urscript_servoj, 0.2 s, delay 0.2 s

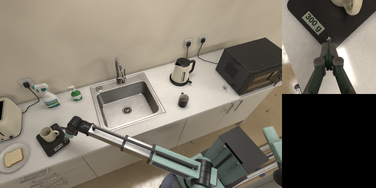R joints 45 99 150 197 12 -70 157, 723 -608 82, 47 -20 -86, -39 -92 0, 0. Torso joints 574. Base. Camera 483 91 1246, -27 -56 -79, -90 43 0
servoj([0.7829, 1.7233, 0.150, 0.197, 0.2066, -1.2242, 2.7419])
rq_move(255)
set_torso([0.574])
set_base([0.000, 0.000, 0.0000])

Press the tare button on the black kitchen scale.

servoj([0.7822, 1.7134, 0.148, 0.195, 0.2071, -1.2163, 2.7403])
set_base([0.000, 0.000, -0.0001])
